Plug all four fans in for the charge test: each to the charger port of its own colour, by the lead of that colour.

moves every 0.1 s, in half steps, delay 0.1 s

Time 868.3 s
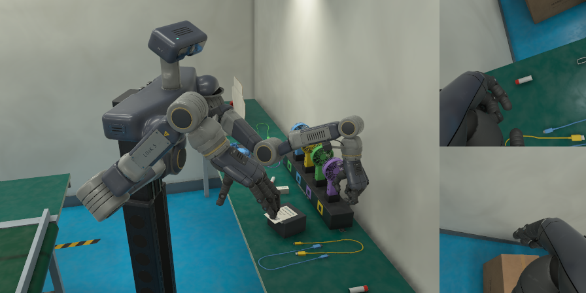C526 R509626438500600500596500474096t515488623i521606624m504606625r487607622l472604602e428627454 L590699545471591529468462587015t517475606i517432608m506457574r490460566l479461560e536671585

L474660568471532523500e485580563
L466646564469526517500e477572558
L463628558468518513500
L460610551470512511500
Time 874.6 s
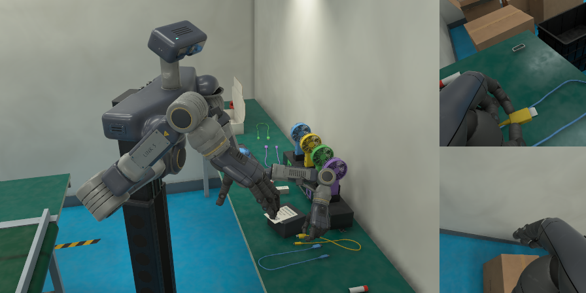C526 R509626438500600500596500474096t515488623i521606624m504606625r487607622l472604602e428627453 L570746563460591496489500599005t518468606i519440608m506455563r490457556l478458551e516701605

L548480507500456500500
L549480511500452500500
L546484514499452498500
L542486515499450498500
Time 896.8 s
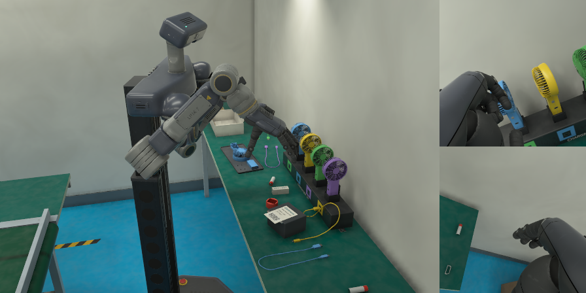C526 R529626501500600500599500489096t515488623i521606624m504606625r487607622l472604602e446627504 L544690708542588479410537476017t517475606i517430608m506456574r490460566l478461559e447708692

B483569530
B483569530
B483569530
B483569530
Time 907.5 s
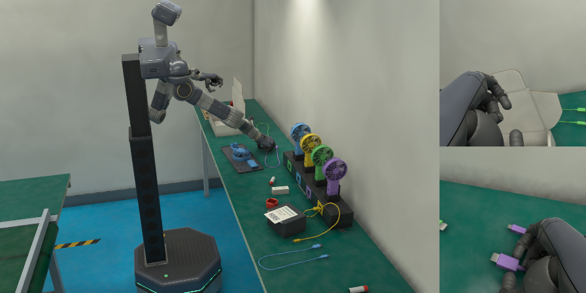C526 R554767794503591541600500493009t518529606i518563608m506544575r490540566l478539559e505683710 L487690840547588493423537449017t517475606i517430608m506456574r490460566l478461559e400708793

Rt499503500i500495500
Rt499504500i500495500
Rt499501500i500500501
Rt500504498i501496498m500500498r500500499l501500499
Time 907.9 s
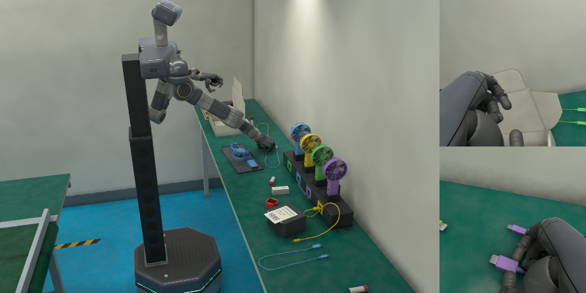C526 R554767794503591541600500492006t518531607i518560608m506544575r490540566l478539559e505683710 L487690840547588493423537449017t517475606i517430608m506456574r490460566l478461559e400708793

Rt500510495i502491495m500500497r500500497l501500497
Rt500513494i502488493m500500497
R497504497t500512494m500500497r500500497l501500497
R497496497t500513493i502486493m500500497r500500497l501500497
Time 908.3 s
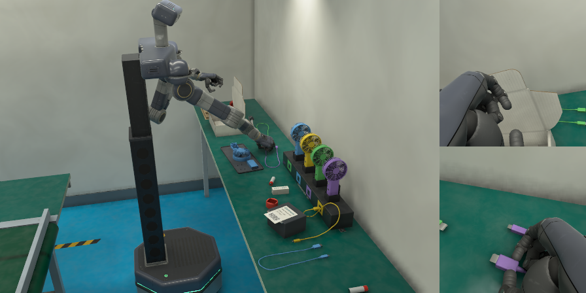C526 R554767794503591541600500492005t519532606i518560607m506544572r490540563l479539557e505683710 L487690840547588493423537449017t517475606i517430608m506456574r490460566l478461559e400708793

R497482497m500500497
R499466496t500511495i503487494m500500497r500500497l500500498
R499452498t500507497i502491496m500500497r500501497l500500498
R499436498t500505497i501493496m500500497l500501498e524476476
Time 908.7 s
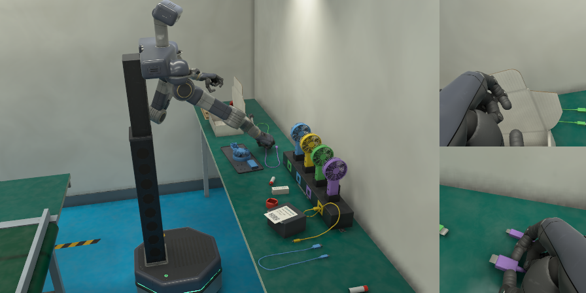C526 R554762794503591541600500492004t518532606i520559608m506544568r490540560l479539554e507682707 L487690840547588493423537449017t517475606i517430608m506456574r490460566l478461559e400708793

R498426499m500500497r500501498l500501498e528470475
R499436498t500506497i500492496m500500497r500501498
R498454499t500507496i501491495m500501498l500501499
R498474499t500506497i502492496m500501498r500501499
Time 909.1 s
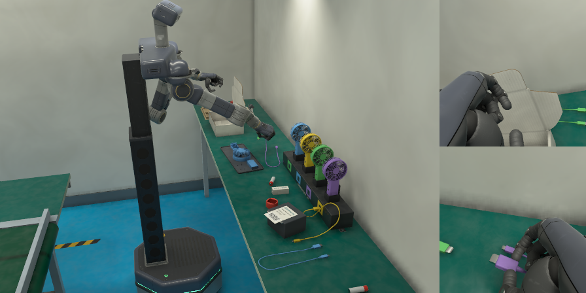C526 R554748794503591541600500492005t519532607i518560608m506544564r490541557l479540552e512677702 L487690840547588493423537449017t517475606i517430608m506456574r490460566l478461559e400708794

Rt500505497r499501499l500501499
Rl500501499
Ri501493496r499501499
hold
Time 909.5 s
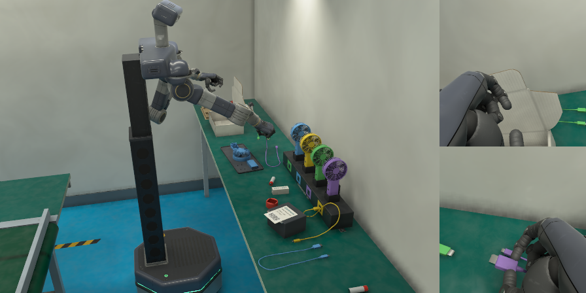C526 R554747794503591541600500492005t519532606i519560608m506545562r490542556l478542551e513676701 L487690840547588493423537449017t517475606i517430608m506456574r490460566l478461559e400708794

hold
hold
R497500497
hold
hold
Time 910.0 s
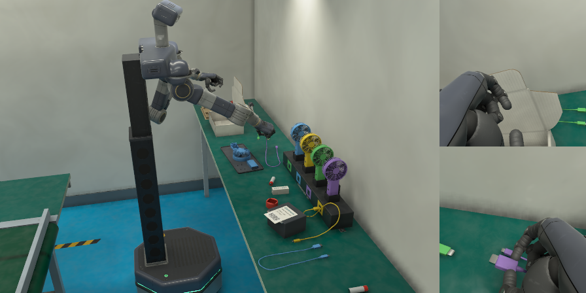C526 R554747794503591541600500492005t519532606i519560608m506545562r489542556l478542551e513676701 L487690840547588493423537449017t517475606i517430608m506456574r490460566l478461559e400708794

hold
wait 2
R495488481500506500500
R489476460500512500500
R482466438500516500500e506500448
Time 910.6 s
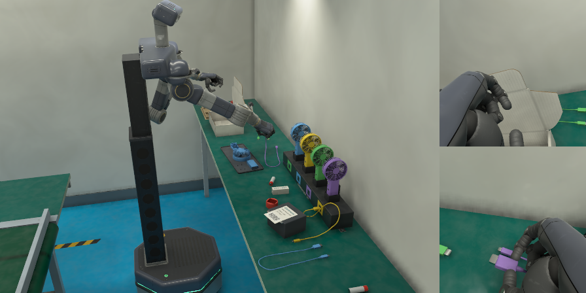C526 R553745792504591541599500489005t519532606i519560608m506545562r489542556l478542551e513677700 L487690840547588493423537449017t517475606i517430608m506456574r490460566l478461559e400708794

R477460427500522500500t500506497i501491495r500501500e506496440
R478458421500524500500t500508496i501490494e501500439
R477460419500524500500t501509495i502489493e498502440
R476464417498524501500t501511495i503487493e494502441
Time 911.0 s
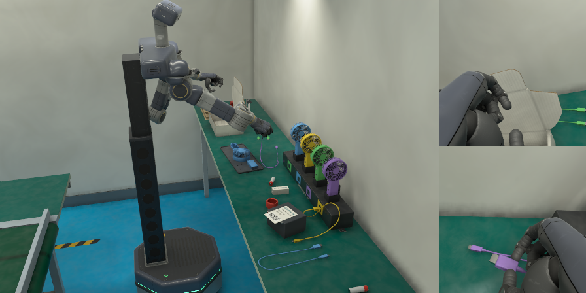C526 R549737776511591540596500473005t519532607i518560608m506545562r490543556l478542551e513677687 L487690839547588493423537449017t517475606i517430608m506456574r490460566l478461559e400708793

R476468417498524501500t501512494i503486492e490504443
R478472415500522500500t501513493i501486491e487504441
R477476413500522500500e483504440
R479480410498524501500e480506443
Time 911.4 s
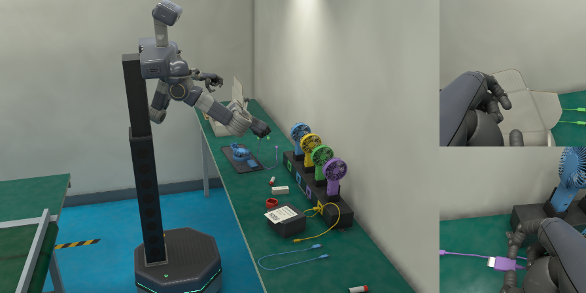C526 R545730758518591538590500457005t518532607i521559608m506545562r490543556l478542551e511677674 L487690840547588493423537449017t517475606i517430608m506456574r490460566l478461559e400708793

R479484410498524501500e478504444
R479486412500522500500e473504441
R479488412500522500500e470502440
R479490410498522501500e468498438
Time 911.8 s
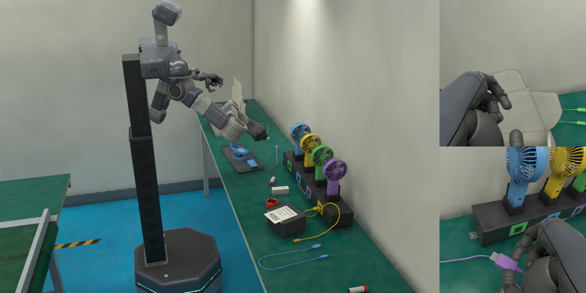C526 R541726738524591534581500442005t520532607i518559608m506545562r490543556l478542551e506678661 L487690839547588493423537449017t517475606i517430608m506456574r490460566l478461559e400708793

R479492410498520501500e464494438
R479492410500520500500e459490437
R479492410500518500500t500511494i503488493e455488438
R479492410499518502500t499507496i501492495e453482436
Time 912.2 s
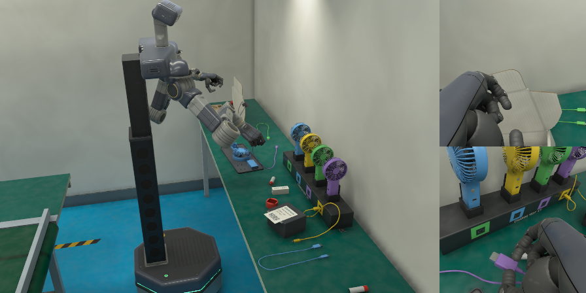C526 R536724718529591530572500430005t520532607i518559608m506545562r490543556l478542551e498677647 L487690839547588493423537449017t517475606i517430608m506456574r490460566l478461559e400708793

R479492410499518502500t499505497i500493496e451476439
R479492412500516500500e445472439
R479490412500516500500e439468440
R479490410498516501500e436462443
